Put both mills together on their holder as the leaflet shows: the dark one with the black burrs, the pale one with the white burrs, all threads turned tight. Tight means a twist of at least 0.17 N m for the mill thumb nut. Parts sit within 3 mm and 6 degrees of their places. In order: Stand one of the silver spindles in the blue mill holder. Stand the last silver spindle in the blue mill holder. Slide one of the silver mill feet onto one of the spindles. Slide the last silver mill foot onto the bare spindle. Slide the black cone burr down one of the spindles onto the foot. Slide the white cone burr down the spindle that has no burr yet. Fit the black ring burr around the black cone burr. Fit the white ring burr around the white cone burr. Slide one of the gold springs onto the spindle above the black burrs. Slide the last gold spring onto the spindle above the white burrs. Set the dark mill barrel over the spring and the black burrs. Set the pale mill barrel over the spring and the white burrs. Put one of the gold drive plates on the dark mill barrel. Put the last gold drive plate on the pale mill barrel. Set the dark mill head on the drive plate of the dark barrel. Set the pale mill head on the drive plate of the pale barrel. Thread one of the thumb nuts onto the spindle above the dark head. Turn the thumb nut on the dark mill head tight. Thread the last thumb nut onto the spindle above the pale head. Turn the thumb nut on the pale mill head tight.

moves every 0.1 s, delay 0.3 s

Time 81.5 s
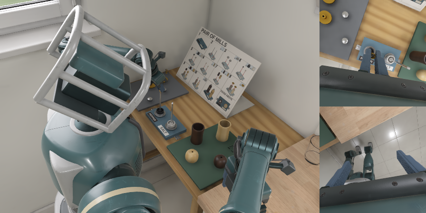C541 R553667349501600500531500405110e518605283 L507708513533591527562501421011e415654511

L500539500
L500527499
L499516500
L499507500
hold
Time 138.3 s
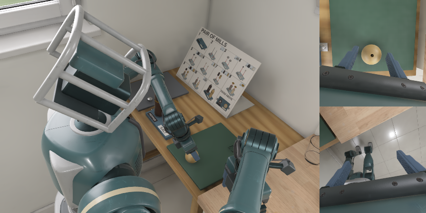C541 R553667349501600500531500405110e518605283 L539736447540591513531500405067e488666506

hold
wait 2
L500499500500501500460
L500499500500501500460e500496501
L500500500500500500460e501496501
L500500500500500500460
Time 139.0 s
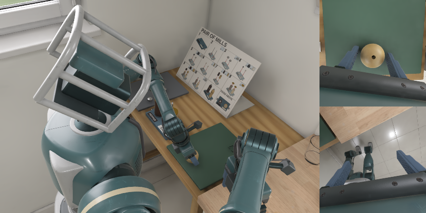C541 R553667349501600500531500405110e518605283 L539741447540591513531500405067e488668505

L500500500500500500490
L500500500499500500490
L500497500499500500490
L500491500500500500500
L500480502
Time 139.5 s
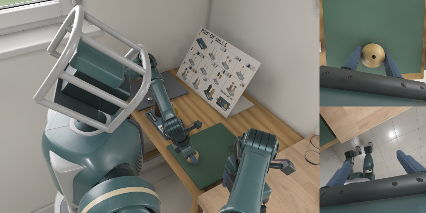C541 R554667349501600500531500405110e518605283 L539740447540591513530500405052e489667506

L498467504500499500500
L496458509500497500500
L493455515500496500500e484475510
L490456521500495500500e477473513
L487459527501494500500
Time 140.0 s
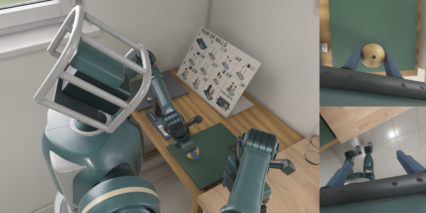C541 R554667349501600500531500405110e518605283 L539732448540591513531500405052e487663507

L485464533501492500500
L483468538500491500500
L482472540500491501500
L481476541500491501500
L481479541500491500500
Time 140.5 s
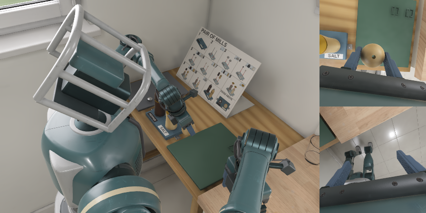C541 R554667349501600500531500405110e518605283 L532708462539590518542500409052e468650516

L482482539500491500500
L484488535501492500500
L486496530501493500500
L490503521500495500500
L495508510
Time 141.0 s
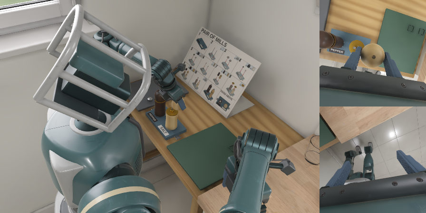C541 R553667349501600500531500405110e518605283 L523696484535591524557500418052e444650518

L499508503
L500505501
hold
L500500500500499500500
hold
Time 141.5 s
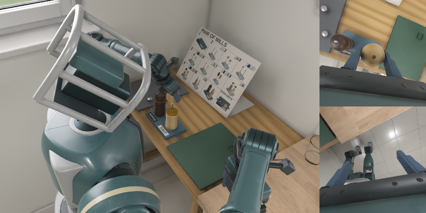C541 R554667349501600500531500405110e518605283 L519699491533591526561500421052e438652518

hold
L500504499
L500509499
L500517499
L500522499
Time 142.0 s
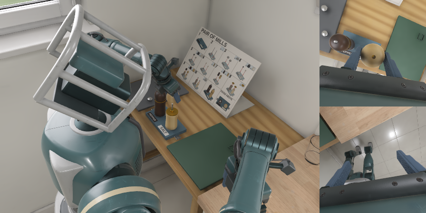C541 R554667349501600500531500405110e518605283 L519699492533591526562500421052e438652518

L500526499
L500526500
L500521500
L500514500
L500507500
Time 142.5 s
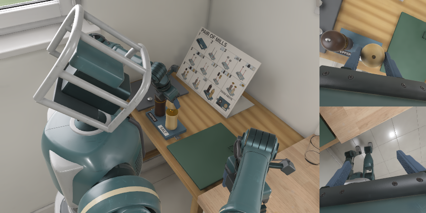C541 R553667349501600500531500405110e518605283 L519710491533591526562500421052e439654518

hold
hold
hold
L500501500500500500515
hold
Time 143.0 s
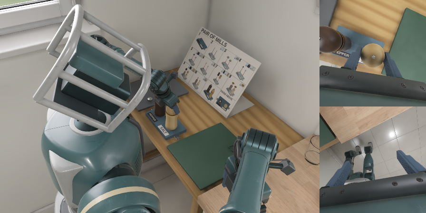C541 R553667349501600500531500405110e518605283 L519715491533590527562501421052e439655518

hold
hold
L500496500
L500490500
L499480502499500501500
L496469507499498501500
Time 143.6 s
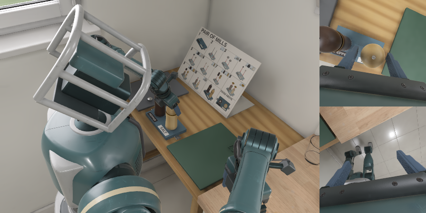C541 R553667349501600500531500405110e518605283 L519715491533590527562501421067e439655518

L491468515498495503500
L486476523496492505500
L482487532494489506500
L479496539493487507500
L477500541492486507500
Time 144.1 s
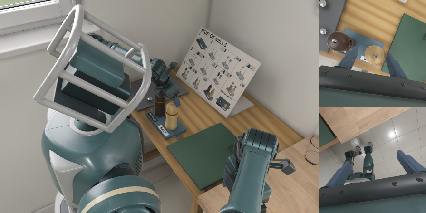C541 R553667349501600500531500405110e518605283 L517702496529592526565501424067e434653517

L475501542491485507500
L476504542491485506500
L476509541491486506500
L478518539491487506500e493504497
L480529535492488505500e496504499
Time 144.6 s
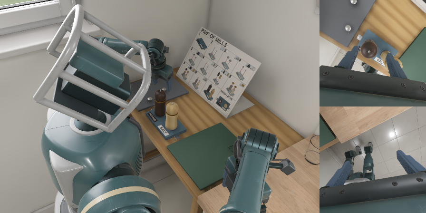C541 R553667349501600500531500405110e518605283 L505700517511598517582500443067e424654515

L484538529494490503500e498503499
L488544521495492502500e501501500
L492547514497495501500
L496547508498497501500
L498539504
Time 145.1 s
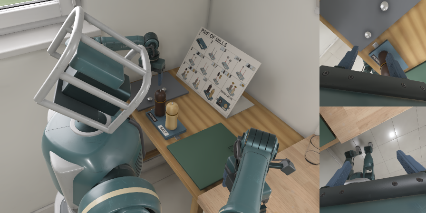C541 R553667349501600500531500405110e518605283 L494715535501600503593501462067e422655514

L499527501
L499514500
L500505500
hold
hold
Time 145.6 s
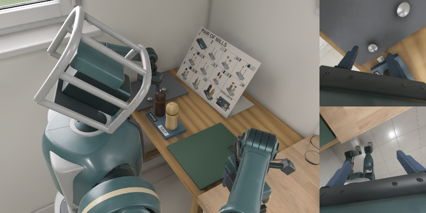C541 R554667349501600500531500405110e518605283 L492735538499600500594501466067e426656515

L500507500500499500471
L500513500
L500516500
L500515500
L500510500
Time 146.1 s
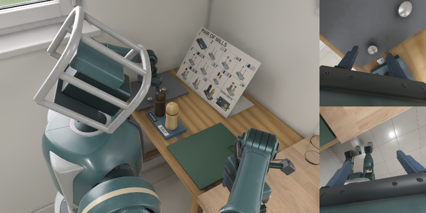C541 R553667349501600500531500405110e518605283 L492737538499600500594501466060e427656516

hold
L500500500
hold
L500500500500500500462
hold
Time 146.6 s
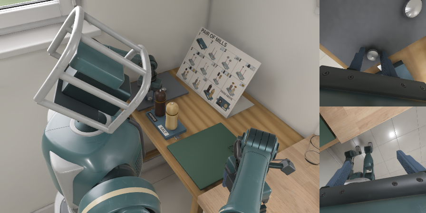C541 R553667349501600500531500405110e518605283 L492742538499600500594501466038e428657516

hold
hold
hold
hold
L500499500
L500493500
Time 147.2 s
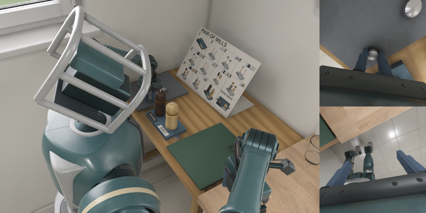C541 R553667349501600500531500405110e518605283 L492742538499600500594501466024e428657516

L501486499500498500500
L503474495500491500500
L505464490500484500500
L507460485500477500500
L509460482500472500500
L510462481500470500500
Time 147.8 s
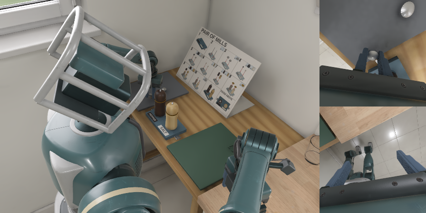C541 R554667349501600500531500405110e518605283 L493732536499600501598501479024e425656515

L510464480500469500500
L509466480499469501500
L510467481499469500500
L510469481500469500500
L510471480500469500500
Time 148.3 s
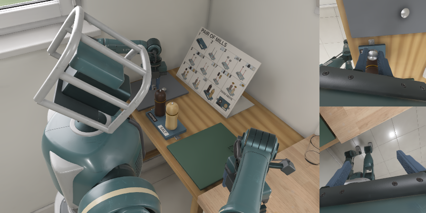C541 R553667349501600500531500405110e518605283 L498712526499600501595500533024e425655515

L509475481500469500500
L509481482499470500500
L508493484499475500500
L506504488500481500500
L503512493500489500500
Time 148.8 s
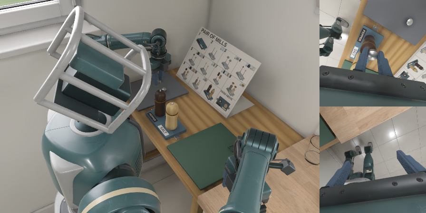C541 R553667349501600500531500405110e518605283 L503698516499600501562499578024e430654516

L501514498
L500509500
hold
hold
L500502500
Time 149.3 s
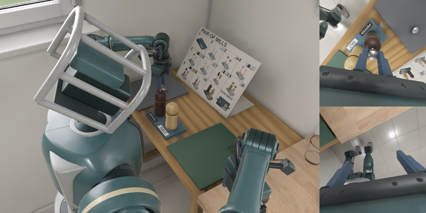C541 R553667349501600500531500405110e518605283 L505702513499600501547499588024e431654517

L500504500
L500506500
L500506500
L500506500
L500506500
hold
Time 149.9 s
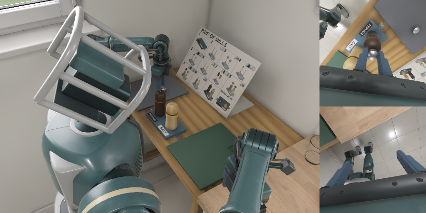C541 R553667349501600500531500405110e518605283 L505704512499600501547499588024e431655517

hold
hold
L500502500500524500500
L500502500500548500500
L500502500500558501500
